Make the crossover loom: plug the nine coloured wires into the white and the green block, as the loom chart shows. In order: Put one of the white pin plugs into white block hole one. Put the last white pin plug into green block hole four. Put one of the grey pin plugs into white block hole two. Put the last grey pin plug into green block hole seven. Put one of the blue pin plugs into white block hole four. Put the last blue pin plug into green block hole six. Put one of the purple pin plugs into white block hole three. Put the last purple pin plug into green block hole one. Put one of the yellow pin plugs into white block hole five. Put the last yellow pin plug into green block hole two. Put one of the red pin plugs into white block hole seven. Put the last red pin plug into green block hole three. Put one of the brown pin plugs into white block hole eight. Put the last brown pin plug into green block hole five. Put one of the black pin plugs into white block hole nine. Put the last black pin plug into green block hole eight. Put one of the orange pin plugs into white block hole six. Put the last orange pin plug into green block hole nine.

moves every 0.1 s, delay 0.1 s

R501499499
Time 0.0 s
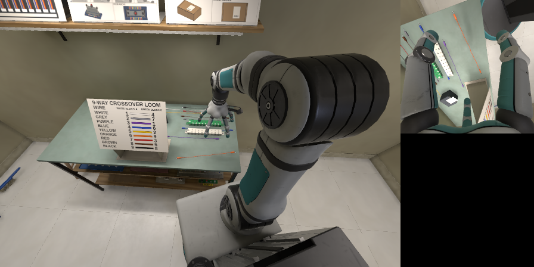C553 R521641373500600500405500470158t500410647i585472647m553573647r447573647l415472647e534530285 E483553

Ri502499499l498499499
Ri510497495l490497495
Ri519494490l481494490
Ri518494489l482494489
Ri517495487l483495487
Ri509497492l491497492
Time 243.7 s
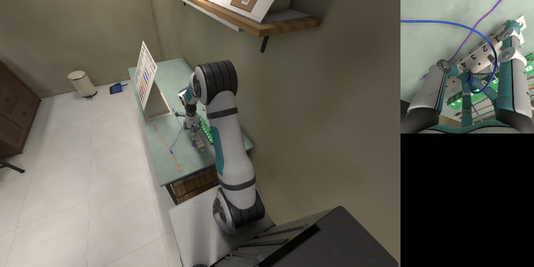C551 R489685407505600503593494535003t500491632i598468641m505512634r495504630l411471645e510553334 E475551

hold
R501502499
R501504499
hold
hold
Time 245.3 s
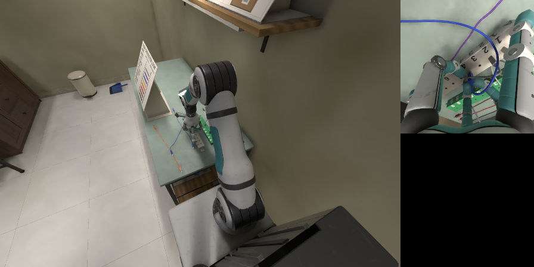C551 R489686407505600503594494535018t500483632i609465633m511514633r490514632l388463629e511553334 E475551

R500484503498500504500
R501484503498500504500i504499496
R501488502
R500494501499500501500
R500498499
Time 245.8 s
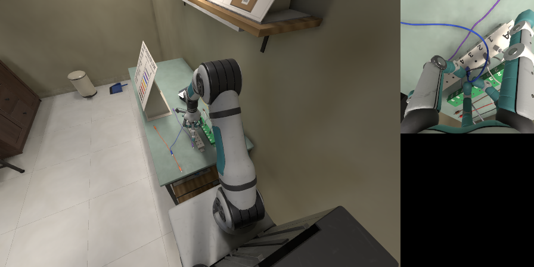C551 R489679408500600501594500535018t500483632i609465632m510514633r490514632l387464629e512552333 E475551

hold
Rt500503500m498497500r502497500
Rt500505500m497496500r502496500
Rm497496500r502496500
Rt500505500m497496500r503496500
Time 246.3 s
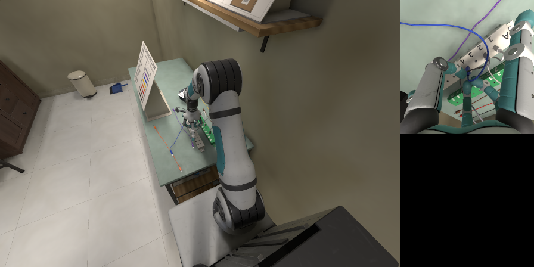C551 R489679408500600500594500535010t500487632i609465632m507510633r492510632l387464629e513552333 E475551

Rt500505500m497496500r503496500
Rt500505500m497495499r503496500
Rt500505500m496495501r504496500
Rt500505500m495495501r505495502
Rt500505500m495494500r506495501
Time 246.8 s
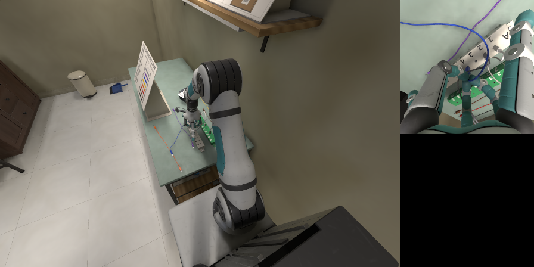C551 R489679408500600500594500535000t500493634i609465632m506506636r494506635l387464629e513551333 E475551

Rt500501499m497498498r506494498
Rt500504497i503499497m496496497r505497497l501500501
Rt500505496i501500499m495495497r505497496l504501504
Ri499500500l505501505
Ri499500501l506502505
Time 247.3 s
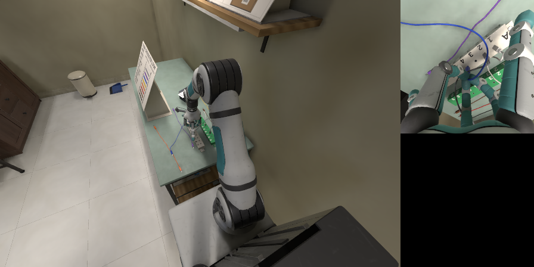C551 R489678408500600500594500535000t500492635i608465634m505505637r495503636l390464631e513551333 E475551

Rm495496497l504501503
Ri501500499l502501502
Rl504501503
R501503499t500510492m492492493r508494493l503501502
R501505499t500516486i497501502m489487487r511489487l502501501
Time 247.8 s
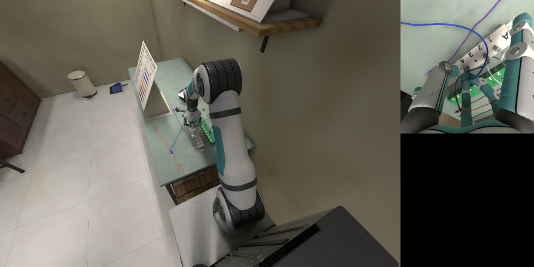C551 R489679408500600500594500535000t500493635i607465635m505504636r495502636l396466637e513552333 E475551

R501508499t500521478i494502504m485482480r515485480l504501503
R501510499t500521479i494502505l506502504
R501512498i494502504l506502504
R501514498i493502504l506502504
R501512498i496501502r515485482l506502503
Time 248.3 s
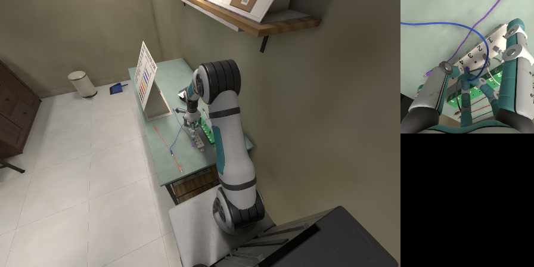C551 R488680409500600501594500535000t500494633i598468641m505504635r494502635l403468641e512553335 E475551

Ri495502503l505502503
Ri494502503l504501502
Rl504501502
Ri496501502
hold
hold
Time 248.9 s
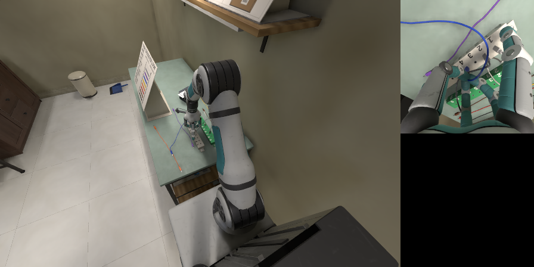C551 R488680409499600501594500535000t500494633i590471645m505504635r494502635l410471645e512553335 E475551

R500512498i499500500
R500514498
hold
Rt500520481
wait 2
R500511498t500516485i502499499m488486486r512488487l498500499
R500509498t500498502i510497494m500503501r500504502l489497494
R500506498t500477511i516495490m515524510r488521510l487496492
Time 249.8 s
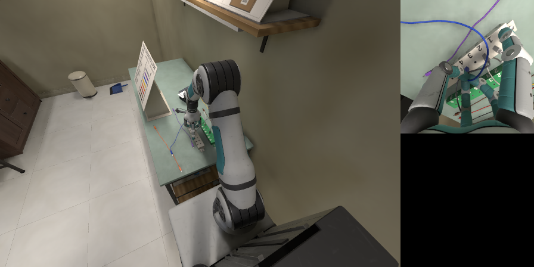C551 R489680409499600501594500535000t500494633i590470644m505504635r494502634l409471644e512553335 E475551

R500503498t500467514i519494488m521531512r483528512l485495490
R500500498t500459514i515495489m521530509r481530509l488496491
R501495499t500477505m511515503l490496491
R501493499t500493500r494509501
R501495499t500501499
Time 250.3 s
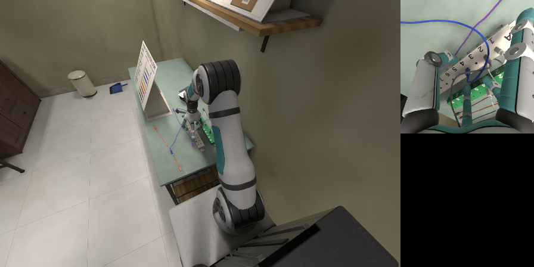C551 R489680408500600500594500535073t500455647i610464632m526536647r475535646l390464631e513552333 E475551

R501496499t500500499i503499498
R501496500t500499500l499500500
R501496500i503499497
R501496499
R501496499
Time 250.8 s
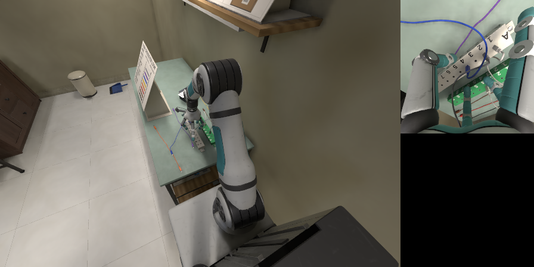C551 R489678408500600500594500535074t500455646i612463630m527537647r474536647l387463629e513551332 E475551

R501496500
R501496500
R501496499
R500493499
R500490499
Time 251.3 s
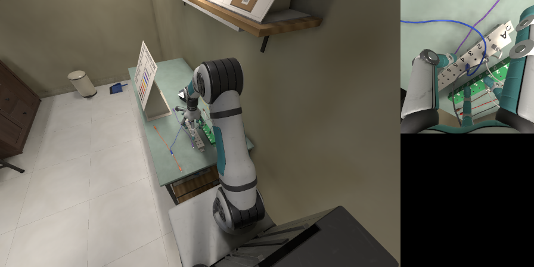C551 R489676408500600500594500535074t500455646i613463629m527537647r474536647l387463629e513550331 E475551

R501489499
R501490499
R501490500
R501489500
R501489500
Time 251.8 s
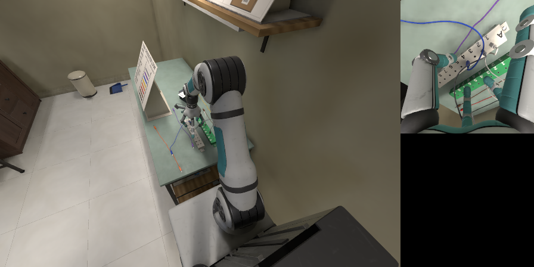C551 R489671408500600500594500535074t500455646i613463629m527537647r474536647l387463629e514548329 E475551

R501490499
R501490499
R501489499
R501484500
R501480500
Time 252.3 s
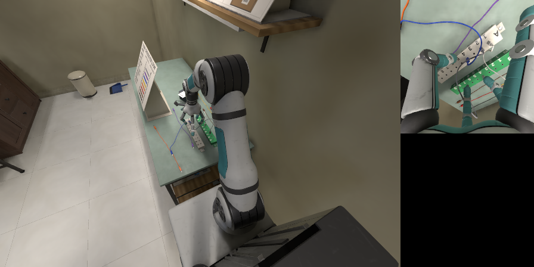C551 R489665408500600500594500535074t500455646i613463629m527537647r474536647l387463629e515546326 E475551

R501477499
R501476499
R501478499
R501481500
R501489500
